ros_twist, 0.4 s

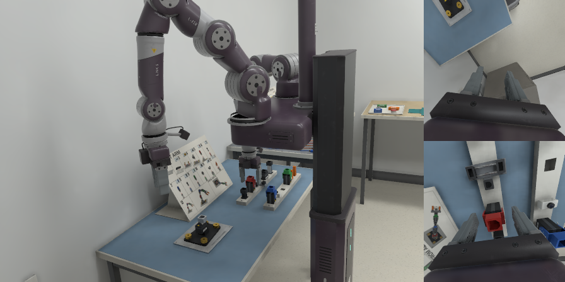R 306 -321 76, -1 0 -100, -100 0 1, 74. L 236 413 372, 0 -1 -100, -78 62 0, 48. Base. Camera -364 1106 762, 50 -82 -29, -86 -50 -8

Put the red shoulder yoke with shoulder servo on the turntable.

right_twist: {linear: {x: 0.000, y: 0.001, z: -0.001}, angular: {x: 0.00, y: 0.00, z: 0.00}}
right_gripper: {position: 0.074}
left_twist: {linear: {x: -0.001, y: 0.000, z: 0.000}, angular: {x: 0.00, y: 0.00, z: 0.00}}
left_gripper: {position: 0.048}
cmd_vel: {linear: {x: 0.000, y: 0.000}, angular: {z: 0.000}}
